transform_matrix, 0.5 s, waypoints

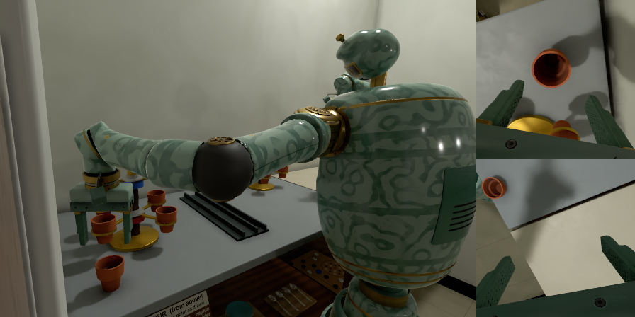R 453 -298 317, 1 0 -100, 100 0 1, 110. L 237 681 113, 5 0 -100, 35 94 2, 78. Base. Camera -361 701 408, 85 -49 -20, -49 -87 4
right matrix: -0.002 1.000 0.009 0.453 1.000 0.002 -0.001 -0.298 -0.001 0.009 -1.000 0.317; gripper: 0.110
left matrix: -0.936 0.348 0.054 0.237 0.349 0.937 -0.002 0.681 -0.052 0.017 -0.999 0.113; gripper: 0.078
base: 0.000 0.000 0.000

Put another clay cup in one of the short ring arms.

right matrix: -0.002 1.000 0.005 0.453 1.000 0.002 0.002 -0.299 0.002 0.005 -1.000 0.318
left matrix: -0.936 0.349 0.037 0.223 0.349 0.937 0.002 0.682 -0.034 0.015 -0.999 0.093
